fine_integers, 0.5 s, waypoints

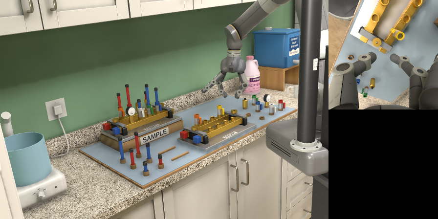R 539 113 1042, 2 9 -100, 56 82 9, 32, tips 0 -28 176, 30 123 158, 0 27 178, -30 121 161. Camera -887 789 1502, 92 -23 -31, -27 -96 -9
53901,11341,104176,-9206,-29912,-1496,3153,0,-2829,17562,3034,12326,15835,0,2654,17790,-3034,12074,16052

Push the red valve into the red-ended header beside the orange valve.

56017,-595,102792,-16946,-26693,-1169,3178,0,-2877,17575,3034,12463,15748,0,2712,17771,-3034,12558,15668
